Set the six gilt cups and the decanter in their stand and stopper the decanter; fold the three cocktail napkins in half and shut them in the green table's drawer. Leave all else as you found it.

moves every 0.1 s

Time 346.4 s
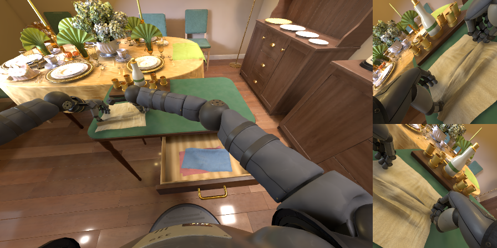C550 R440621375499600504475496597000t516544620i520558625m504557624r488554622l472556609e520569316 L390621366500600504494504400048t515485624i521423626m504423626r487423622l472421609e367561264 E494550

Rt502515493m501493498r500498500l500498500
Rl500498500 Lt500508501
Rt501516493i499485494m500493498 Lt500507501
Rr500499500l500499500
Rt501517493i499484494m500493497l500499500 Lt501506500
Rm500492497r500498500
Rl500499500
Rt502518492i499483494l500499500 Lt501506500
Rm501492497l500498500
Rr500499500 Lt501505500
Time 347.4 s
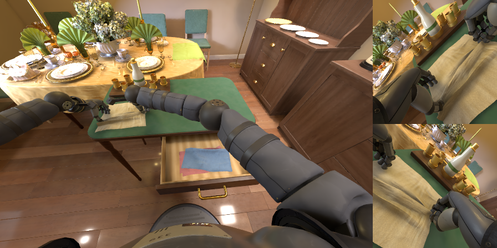C550 R440621375500600504475496597000t517543622i521557626m504555625r488551622l472552609e520569317 L390621366500600504494504400047t515485624i521423626m504423626r487423622l472421609e367561264 E494550

Rt502519491i499482493m501492497
Rt502520491r500498500l501499500
Lt501505501
Rm501494498l500499500 Lt501504501
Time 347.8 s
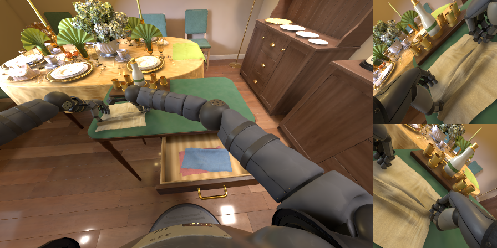C550 R440621376500600504475496597000t517544622i523556626m504552624r488549622l473551609e520569317 L390621366499600504494504400046t515484624i521423626m504423626r487423622l472421609e367561264 E494550

Rt501520491i497482493l500499500
Rr500499500
R498503499m500494497l500499500
R497500498t501521490i495482492 Lt501504500
R497497499l500499500
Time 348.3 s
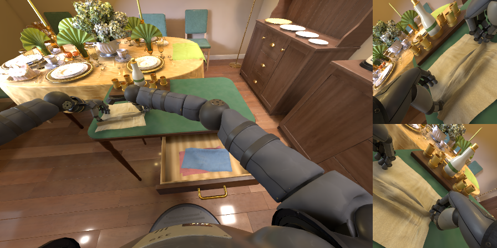C550 R440620375500600504475496597000t515545622i519556626m504551624r488548622l472550609e521568317 L390621366500600504494504400046t515484624i521423626m504423626r487423622l472421609e367560264 E494550

R498495500i498481492
R500494500
R499493500 Lt500503501
R498492501t503514493i493488494
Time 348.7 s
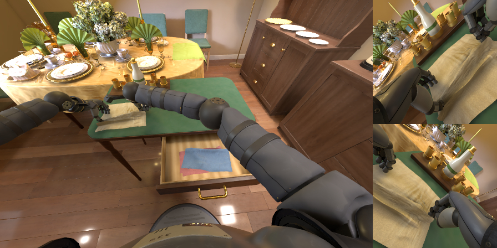C550 R439618375500600504475496597000t516556617i524544622m504549623r488548622l472549609e520567317 L390621366500600504494504400046t515484625i521423626m504423626r487423622l472421609e367560264 E494550

R498492500499500500500t502508496i495494497m500496498
R498491500i497494497r500499500e499491501 Lt500503500
R498490500499500500500t504507496i499492496 Lt500503500e500498501
R498489500498500500500i498491496
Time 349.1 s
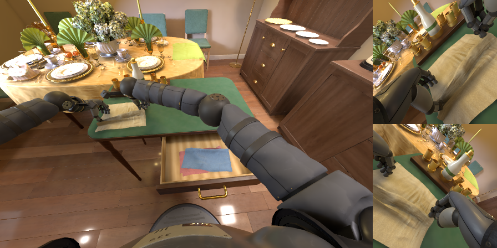C550 R439613374500600502475498597000t515557617i523545622m504549623r488547622l472549609e520564317 L390621366500600504494504400046t515484625i521423626m504423626r487423622l472421609e367560264 E494550

R497490499i497492496 Lt500502500
R497490499499500500500
R497491499
R498495500499500499500t505506497i500493497m502495498r500502500l500501500
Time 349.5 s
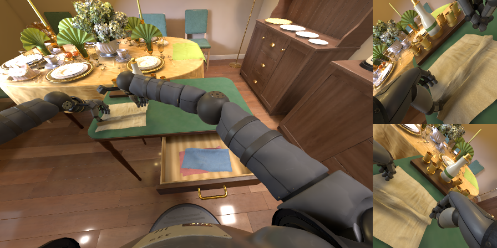C550 R438609374500600500475499597000t512556617i519544622m503550624r488547622l472549609e518561317 L390621366500600504494504400046t515484624i521423626m504423626r487423622l472421609e367560264 E494550

Rt504498502i501498499m501497499r500504500l500504500 Lt500501500
Rt502490506i502503500m501500501
Rt501484508i502507501m501502501
Rt500484507i502506501m500502501
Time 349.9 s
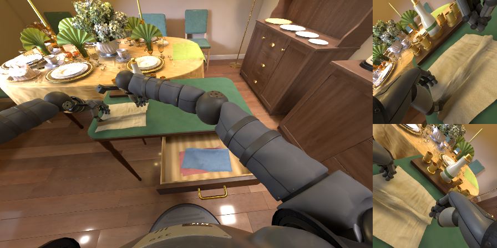C550 R438609374500600500475500597000t514557618i522546621m503551625r488551622l472553609e518561316 L390621366500600504494504400046t515484624i521423626m504423626r487423622l472421609e367560264 E494550

Rt499484506i502505502m500501501
Ri502504503
Rt498484505 Lt500500501
hold
Rt497485505i502503502m500501501
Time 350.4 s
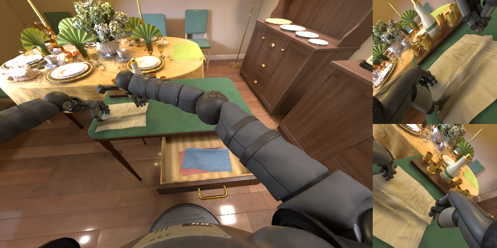C550 R438609374500600500475500597000t514555618i523547623m503549625r488551622l472553609e518561317 L390621366500600504494504400046t515483625i521423626m504423626r487423622l472421609e367560264 E494550

L500501501
Rt496486505
Rt496486504i502504502
hold
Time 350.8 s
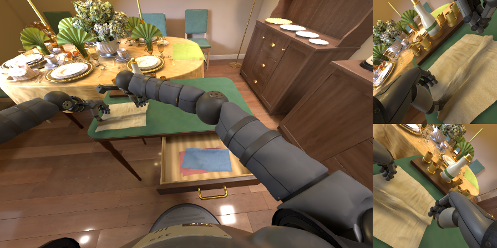C550 R438609374500600500475500597000t514554618i524547624m503549625r488551622l472553609e518561316 L390621366500600503494503400046t515484625i521423626m504423626r487423622l472421609e367560264 E494550

Ri502504502
Rt495485504i503506502m499504501r500502500l500502500
R500502500t495477505i504513504m499511502r499509500l499509501 Lt501499499
R500503500t494470505i503523503m499522503r500517500l500517500 Lt501498499
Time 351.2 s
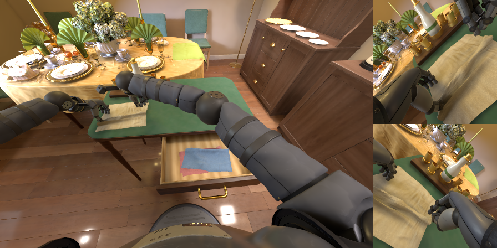C550 R438609374500600500475500597000t512540621i527556627m502555626r487556622l472559610e518561316 L390621366500600504494504400046t515484625i521423626m504423626r487423622l472421609e367560264 E494550

R500503500t495472503i500521502m500520501r500519500
R500503500t500485501i498515500m501513500r500512500
R500503500t502494501i498506499m501505499r500506500l501506499
R500503501t503499501i497501498 Lt500498500
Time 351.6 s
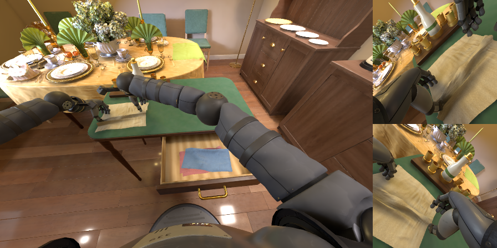C550 R438610374500600500475500597038t510520623i526573627m503571626r487572622l473572609e518562316 L390621366500600504494503400046t515484624i521423626m504423626r487423622l472421609e367560264 E494550

R500503501l500503500
R500503500t502501500i498499499
Ri498499500 Lt500497500
R500502500t502501501
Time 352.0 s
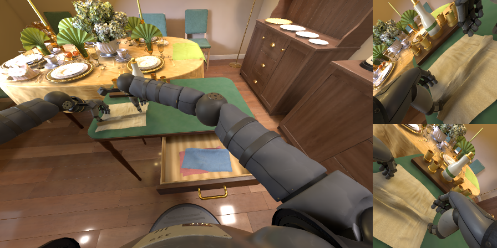C550 R438611374500600500475500597036t513521624i523572626m503571626r487572622l472574609e518562316 L390621366500600503494503400046t515484624i521423626m504423626r487423622l472421609e367560264 E494550

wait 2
Rt501501500
Ri499500500
R500502500t501501500i499500499m501500499
R500506500
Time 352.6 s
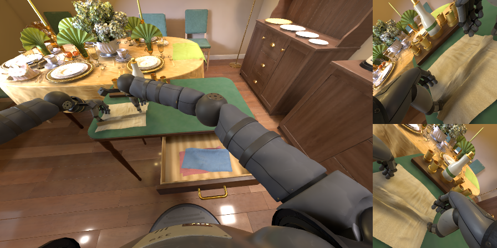C550 R438612374500600500475500597035t514522624i521572626m504571626r487572622l472574609e517563316 L390621366500600503494503400046t515483624i521423626m504423626r487423622l472421609e367560264 E494550

R500510500 Lt501497500
R500512501
R500512501
R501510500
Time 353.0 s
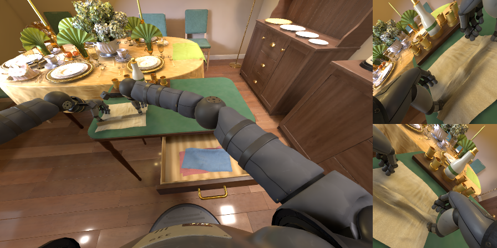C550 R438617374500600500475500597034t515522624i521572625m504571625r487572622l472574609e517565315 L390621366500600504494503400045t515483624i521423626m504423626r487423622l472421609e367560264 E494550

R500508500 L500501500
R500507500 Lt500497500
R500506500
R500506500
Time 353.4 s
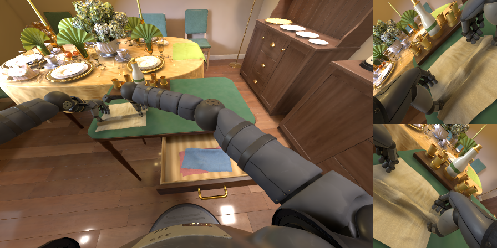C550 R438620374500600500475500597034t515522624i521572625m504571625r487572622l472574609e517567315 L390621366500600504494504400045t515483624i521423626m504423626r487423622l472421609e367560264 E494550

R500505500
hold
hold
Lt500498500
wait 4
R500501501
hold
Lt500499500
hold
hold
Rt500505500i500496500m500495500r500494499l500495500
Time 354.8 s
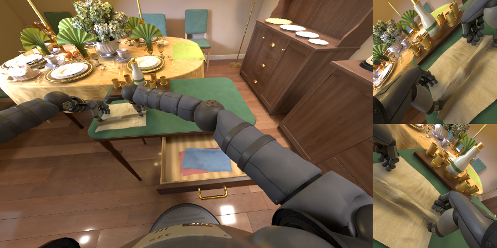C550 R438621374500600500475500597035t515522624i521572625m504571625r487572622l472574609e517568315 L390621366500600504494504400045t515483625i521423626m504423626r487423622l472421609e367560264 E494550

hold
Rt500506500r500494500l500495500
Rt500506499i500496500m500495500r500495500l500495500
Rt500507499r500495500l500495500
